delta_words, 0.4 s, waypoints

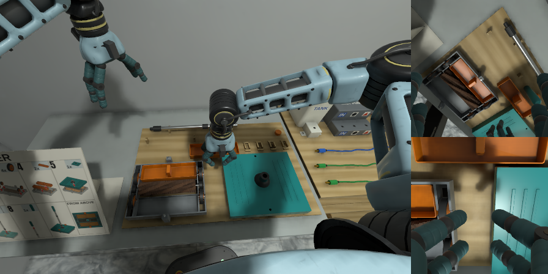R 43 492 294, 0 100 0, 100 0 8, 24, tips 19 -20 131, 19 20 131, -19 20 131, -19 -20 131. L -226 280 385, 0 100 0, 57 0 82, 112, tips 19 66 131, 19 -66 131, -19 -66 131, -19 66 131. Base. Camera 619, 0 79 61, 100 0 0

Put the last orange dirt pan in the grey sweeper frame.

R right 4 tipaway 0 close 1i500500500m500500500r500500500 L right 6 up 1 tipaway 0 B500500500
